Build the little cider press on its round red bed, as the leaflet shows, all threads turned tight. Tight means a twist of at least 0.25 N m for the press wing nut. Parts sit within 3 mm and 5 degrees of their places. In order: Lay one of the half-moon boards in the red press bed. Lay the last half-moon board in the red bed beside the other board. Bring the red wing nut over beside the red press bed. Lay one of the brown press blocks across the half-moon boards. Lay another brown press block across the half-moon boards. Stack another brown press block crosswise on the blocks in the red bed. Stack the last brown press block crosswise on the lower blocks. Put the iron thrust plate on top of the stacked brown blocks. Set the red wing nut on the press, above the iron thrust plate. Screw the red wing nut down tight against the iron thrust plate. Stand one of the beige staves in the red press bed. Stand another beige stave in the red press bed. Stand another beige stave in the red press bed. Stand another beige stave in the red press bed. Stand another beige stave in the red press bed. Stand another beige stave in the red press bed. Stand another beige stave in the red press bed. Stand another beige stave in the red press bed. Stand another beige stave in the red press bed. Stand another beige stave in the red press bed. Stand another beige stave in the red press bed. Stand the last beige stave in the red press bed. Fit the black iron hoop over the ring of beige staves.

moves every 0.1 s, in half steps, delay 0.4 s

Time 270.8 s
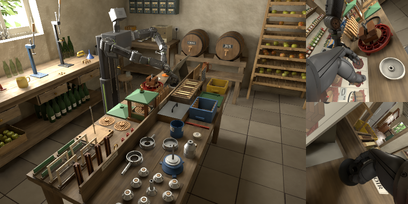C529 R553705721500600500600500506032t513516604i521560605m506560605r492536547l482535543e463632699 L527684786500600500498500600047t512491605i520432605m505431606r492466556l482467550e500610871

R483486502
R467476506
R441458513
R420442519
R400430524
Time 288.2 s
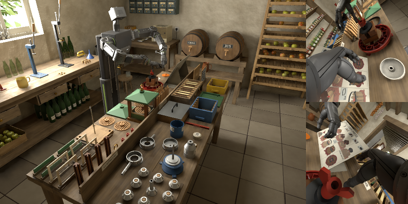C529 R511674732536593511588462529079t516496605i520587605m505589606r492533555l482533550e434620661 L527683786500600500498500600047t512491605i520432605m505431606r492466556l482467550e501608870

R508500568t503495499e558514539
R533498562t504497499e565504544
R554500540t506499500
R563498518t506502501
R566498489t505504502
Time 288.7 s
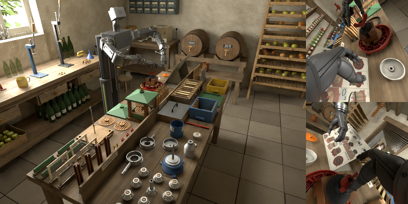C529 R502675739536593511588462529080t507488602i520587605m505589606r492533555l482533550e432624661 L527683786500600500498500600047t512491605i520432605m505431606r492466556l482467550e501608870

R557498464t504505503
R538500444t502506503
R514500430t500506502
R486500431t497505502e452486463
R462500438t494504501e445488461
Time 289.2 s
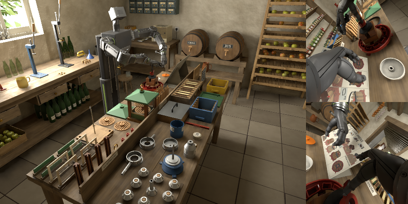C529 R512675745535593511588463529080t514485601i520587605m505589606r492533555l482533550e442624668 L527683786500600500498500600047t512491605i520432605m505431606r492466556l482467550e501608870

R441500456t493502500e445492464
R430500480t493499499
R430500510t494496498
R438500536t496494498
R457500556t499493498
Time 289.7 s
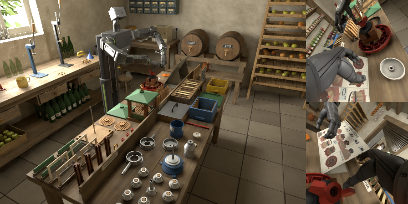C529 R513675733536593511588462529080t516494605i520587605m505589606r492533555l482533550e436622663 L527683786500600500498500600047t512491605i520432605m505431606r492466556l482467550e501608870

R476500566t501493498
R489500553t503494498
Rt505496499
Rt505498500
Rt504500500
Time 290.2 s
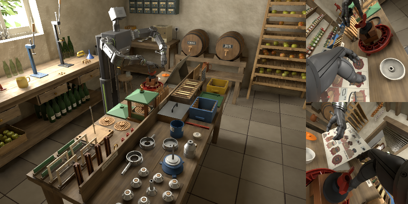C529 R502675737536593511588462529080t508492603i520587605m505589606r492533555l482533550e430624660 L527683786500600500498500600047t512491605i520432605m505431606r492466556l482467550e501608870

Rt504502501
Rt504503501
Rt504504502
Rt503504501
hold
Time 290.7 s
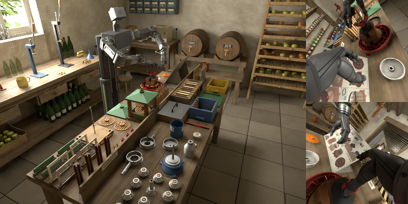C529 R502676742536593511588463529080t511485601i520587605m505589606r492533555l482533550e434626663 L527683786500600500498500600047t512491605i520432605m505431606r492466556l482467550e501608870

hold
R508498509t503502500e516496512
R524498524t501502501e534496523
R543500529t502502501e544496530
R559500522t500503501e545494532
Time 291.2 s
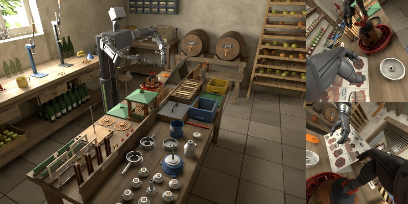C529 R502676742536593512588463529080t514488602i520587605m505589606r492533555l482533550e434626663 L527683786500600500498500600047t512491605i520432605m505431606r492466556l482467550e501608870

R565500503t501503501e533488521
R563498480t502504501
R548498458t501504501
R529498440
R506500432t498503501
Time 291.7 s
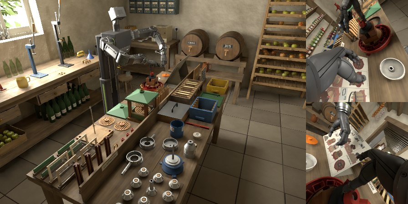C529 R508676746535593511588463529080t515488602i520587605m505589606r492533555l482533550e440626667 L527683786500600500498500600047t512491605i520432605m505431606r492466556l482467550e501608870

R482500433t497502501
R460500445
R442500461t496499500e446494465
R433500483t498497499
R430502507t498494499
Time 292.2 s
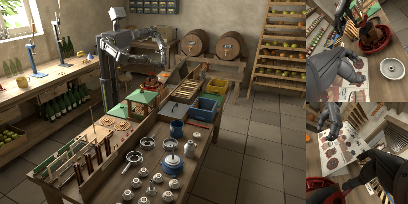C529 R516676737536593511588463529080t519492603i520587605m505589606r492533555l482533550e440623666 L527683786500600500498500600047t512491605i520432605m505431606r492466556l482467550e501608870

R438502530t498492498
R453502549t498488497
R471502560t499484495
R488502560t501479494e543514529
R501502554t503477493
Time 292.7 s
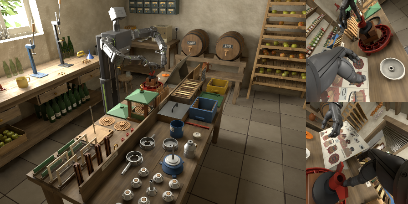C529 R506676732536593511588462529076t518499606i520587605m505589606r492533555l482533550e430623660 L527683786500600500498500600047t512491605i520432605m505431606r492466556l482467550e501608870

R511502547t505476492
R517502539t508477492
R520502531t511479493
R520500522t515483495
R519500515
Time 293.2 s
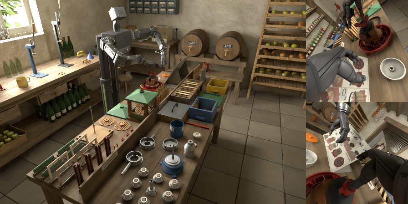C529 R504676741536593511588462529078t502498604i520587605m505589606r492533555l482533550e434626663 L527683786500600500498500600047t512491605i520432605m505431606r492466556l482467550e501608870

R514498512t515491498
R507498507t514495500
Rt516498501
Rt517500503
Rt517503504
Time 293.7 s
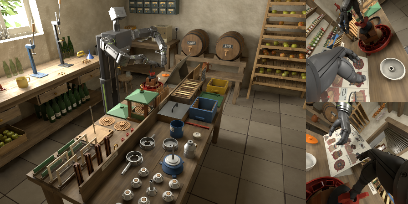C529 R508677745536593511588463530080t498483598i520587605m505589606r492533555l482533550e440626667 L527683786500600500498500600047t512491605i520432605m505431606r492466556l482467550e501608870

Rt517504504
Rt517506504
Rt518507504
hold
hold
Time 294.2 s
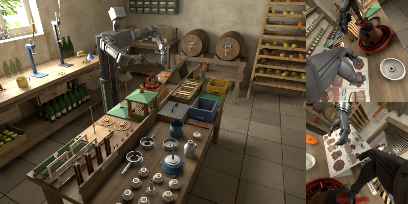C529 R509676745536593511588463530080t501482598i520587605m505589606r492533555l482533550e441626667 L527683786500600500498500600047t512491605i520432605m505431606r492466556l482467550e501608870

Rt516503503
R500500511t515502503
R504500510t515501502
R511500509t516501502
R515500505t516501502
R518500502t515502502
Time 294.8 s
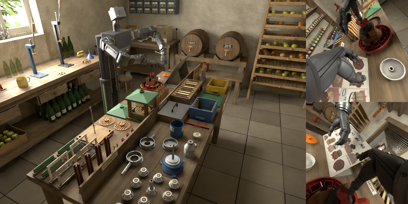C529 R509676745535593511588463530080t503486599i520587605m505589606r492533555l482533550e440626667 L527683785500600501498499600047t512491605i520432605m505431606r492466556l482467550e501608870

R514500503
hold
Rt502503503
Rt496504503
hold
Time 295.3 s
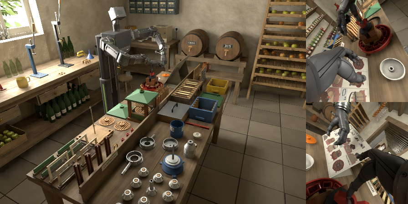C529 R511676745535593511588463530080t506483599i520587605m505589606r492533555l482533550e441626668 L527683786500600500498500600047t512491605i520432605m505431606r492466556l482467550e501608870

hold
hold
R499498499
R504498496
R509498492
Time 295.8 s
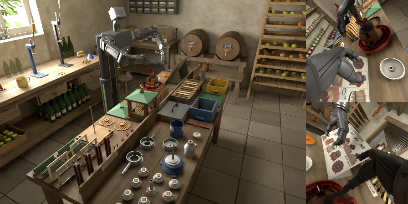C529 R513676746536593511588463529080t514489603i520587605m505589606r492533555l482533550e442626669 L527683786500600500498500600047t512491605i520432605m505431606r492466556l482467550e501608870

R510498488
R512498486
hold
R505500493
hold
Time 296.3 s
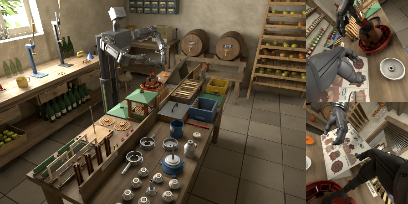C529 R514676745536593511588463529080t513489603i520587605m505589606r492533555l482533550e442626669 L527683786500600500498500600047t512491605i520432605m505431606r492466556l482467550e501608870

hold
hold
R496498498
hold
R499498496
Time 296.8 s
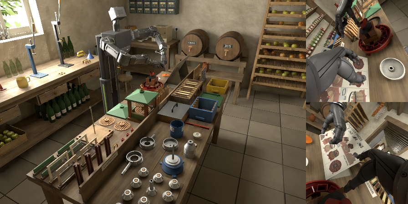C529 R515676744536593511588463529080t513489603i520587605m505589606r492533555l482533550e442626668 L527683786500600500498500600047t512491605i520432605m505431606r492466556l482467550e501608870

R502498490e500490497
R505498485
R505500482
R504500483
hold
R500498494
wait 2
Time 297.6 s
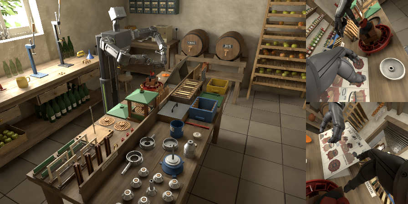C529 R516676742536593512588463529080t513489603i520587605m505589606r492533555l482533550e441624668 L527683786500600500498500600047t512491605i520432605m505431606r492466556l482467550e501608870

hold
R498498491
R498498486
R498498480
R497498479
R498498483
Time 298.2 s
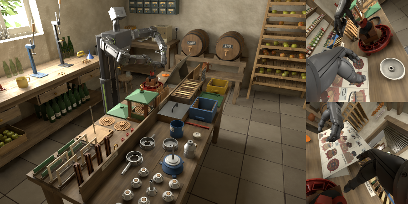C529 R517676741536593511588463529080t513489603i520587605m505589606r492533555l482533550e441624667 L527683786500600500498500600047t512491605i520432605m505431606r492466556l482467550e501608870

hold
hold
R497500497
hold
hold
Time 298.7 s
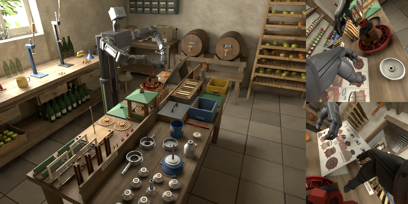C529 R517676737536593512588462529080t513489603i520587605m505589606r492533555l482533550e439623666 L527683786500600500498500600047t512491605i520432605m505431606r492466556l482467550e501608870

hold
hold
R496498498
hold
hold
R495500491
R492500486
R491500481
R488498481
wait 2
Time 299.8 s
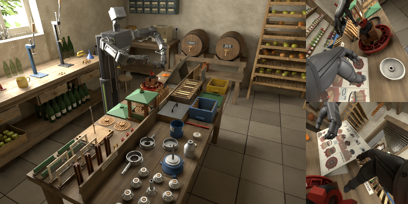C529 R517676737536593511588462529080t513489603i520587605m505589606r492533555l482533550e438623665 L527683786500600500498500600047t512491605i520432605m505431606r492466556l482467550e501608870

hold
hold
R492500494
R488500490
R482500487
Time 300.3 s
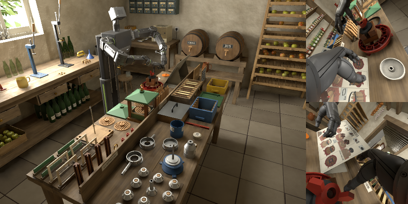C529 R515676734536593511588462529080t513489603i520587605m505589606r492533555l482533550e436623663 L527683786500600500498500600047t512491605i520432605m505431606r492466556l482467550e501608870

R481498485
hold
Rt498495498
R492500494t496493498
Rt495491497
R493500495t495490497
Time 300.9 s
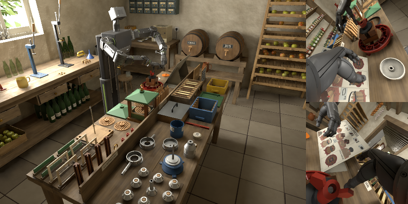C529 R514676732536593512588462529080t514493604i520587605m505589606r492533555l482533550e434623662 L527683786500600500498500600047t512491605i520432605m505431606r492466556l482467550e501608870

Rt495490496
Rt494489496
R492500494t494488495
R490500493t494487495
R488500492t495487494
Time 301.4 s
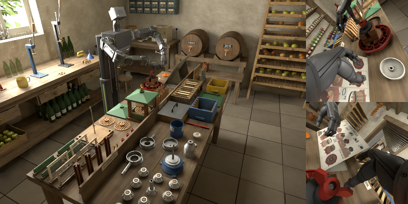C529 R513676732536593512588462529080t515495605i520587605m505589606r492533555l482533550e433623661 L527683786500600500498500600047t512491605i520432605m505431606r492466556l482467550e501608870

R485500492t494486494
hold
Rt494486494
Rt496485493
Rt496484493
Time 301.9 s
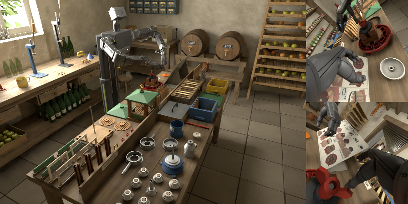C529 R513676732536593512588462529080t513493604i520587605m505589606r492533555l482533550e432623661 L527683786500600500498500600047t512491605i520432605m505431606r492466556l482467550e501608870

Rt496483492
Rt497482492
hold
R489500494t497481491
R486500494
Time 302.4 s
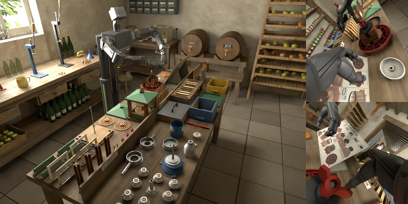C529 R512676731536593512588462529080t512493604i520587605m505589606r492533555l482533550e432623661 L527683786500600500498500600047t512491605i520432605m505431606r492466556l482467550e501608870

R483500494t497481491e497494497
R480500494t497480491e497492497
Rt497479490
hold
Rt497476489
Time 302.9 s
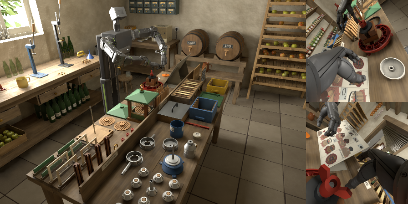C529 R512676731536593512588462529080t512492604i520587605m505589606r492533555l482533550e431623661 L527683786500600500498500600047t512491605i520432605m505431606r492466556l482467550e501608870

Rt497476488
Rt498475488
Rt498475487
R487500495t498475487
R492500497t498474487
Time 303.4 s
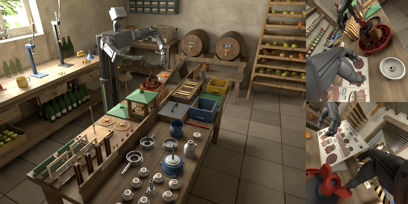C529 R511676731536592511588462529080t512494605i520587605m505589606r492533555l482533550e431623660 L527683786500600500498500600047t512491605i520432605m505431606r492466556l482467550e501608870

R496498498
R501494501
R506486503t498475487
R506474497500502503500
R503464489498506504500t500497499i500497501m500498500
R503470473498514507500t502514503i500492501m500492500
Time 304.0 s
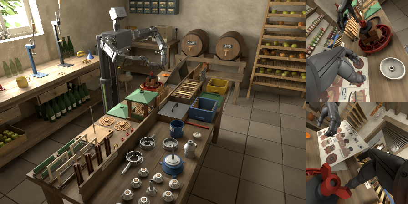C529 R512676731537592512588462529080t513492604i520587605m505589606r492533555l482533550e431623660 L527683786500600500498500600047t512491605i520432605m505431606r492466556l482467550e501608870

R502484458497522511500t503517504i500489500m500489500
R507504439498530515500t502516503m500489499
R510518428498536518500t501510501i500496498m500489499e501482499
R512526421496538520500i500494499m500488500
R510528420496540520500t500503499i500489500m500488500
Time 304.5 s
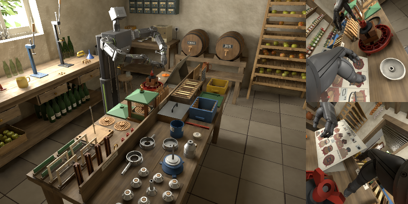C529 R514672730536593510589463527080t511485601i520584606m505587606r492533555l482533550e433619661 L527683786500600500498500600047t512491605i520432605m505431606r492466556l482467550e501608870

R509528418499540520500t500504498i500488500m500488500
R508528417499540520500t500509499i500489500m500495500
R509530415502540520500t500511500i500495500m500495500
R509530415502540520500t500512500i500497500
R511530417503542519500t500504500i500497500m500496500e511496506
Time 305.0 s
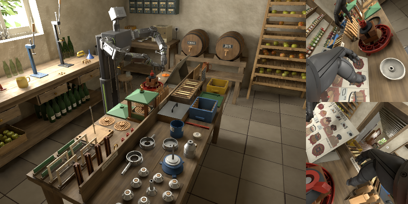C529 R516675717526597502596474506053t513503605i520570605m505568605r492533555l482533550e433616660 L527683786500600500498500600047t512491605i520432605m505431606r492466556l482467550e501608870

R511530417503542519500i500499500m500499500
R509528418505540517500t500503500
R508526422505536517500t500509499i500496499m500497499r500500499
R505522438504530513500t500502500i500501500m500501500r500501500
R503516453504522510500t500501500i500501500m500501500
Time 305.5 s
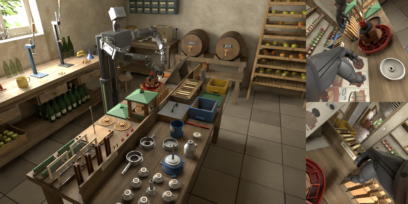C529 R517681700512599498597487480031t513516604i520560605m505560605r492533555l482533550e433616660 L527683786500600500498500600047t512491605i520432605m505431606r492466556l482467550e501608870

R501510472503514506500r500500501
hold
R497500494
hold
hold
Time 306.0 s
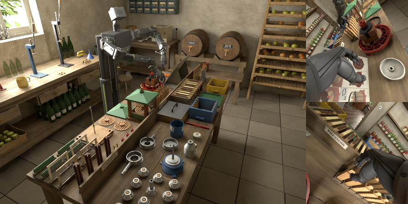C529 R519687687502600500591498458027t513520604i520559605m505559605r492534555l482533550e435616661 L527683786500600500498500600047t512491605i520432605m505431606r492466556l482467550e501608870

R497504500
R499512501
R499524501
R499534501t500502500i500498500m500498500
R497542500t500505500i500495500m500496500
R497544500m500496500
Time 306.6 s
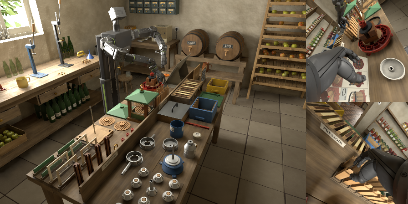C529 R519687685500600500589500455028t513519604i520560605m505560605r492534556l482533550e435617661 L527683786500600500498500600047t512491605i520432605m505431606r492466556l482467550e501608870

R497538500t500504500i500495500m500496500
R497528500t500504500i500495500m500496500e511512509
R497516500i500495500m500496500
Rt500504500i500495500m500496500
Rt500499500i500499500m500496500
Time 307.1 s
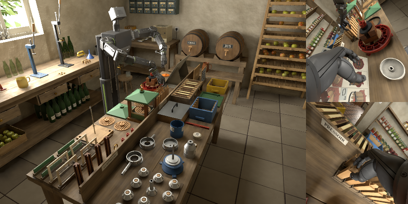C529 R519694685500600500589500455020t513523604i520556605m505557605r492534556l482533550e436621663 L527683786500600500498500600047t512491605i520432605m505431606r492466556l482467550e501608870

R497500500500502500500t500501500i500499500m500500501
Rt501509497i499495498m500497498r500500499
Rt502518494i499492497m500494497r500500497l500500498
Rt502522492i498489496m499491495l501500498
hold
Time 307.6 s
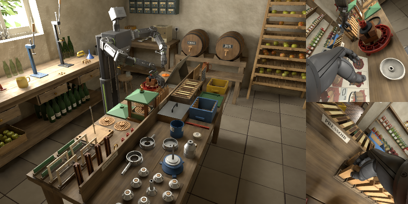C529 R519697685500600500589500455014t513525605i520551606m505551605r492534556l482533550e436622663 L527683786500600500498500600047t512491605i520432605m505431606r492466556l482467550e501608870

Rr500500498l501501498
Rr500500498
Rr500500498l500500498
hold
Rr500500498l500500498
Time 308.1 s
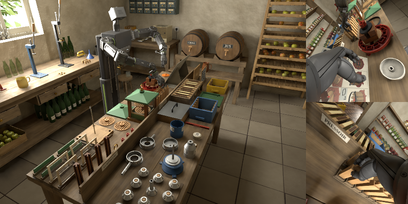C529 R519698685500600500589500454011t512527604i520550605m505551605r492534553l483533548e436622663 L527683786500600500498500600047t512491605i520432605m505431606r492466556l482467550e501608870

R497492500
R497482500
R497462500r500501498l500501498
R496444501
R484430506500502500500
R467426514500504500500
R437438526499508501500r499501499e468468477
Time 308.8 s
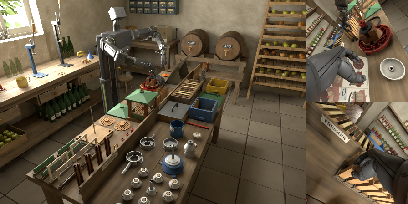C529 R519696685500600500589500454011t512527604i520551605m505551605r492534550l482534544e436622663 L527683786500600500498500600047t512491605i520432605m505431606r492466556l482467550e501608870

R409456537500508500500e457476474
R385476549500510500500e452488474
R370488554500510500500e451496477
R363496558500510500500e457492480
R360498561500510500500e472480488
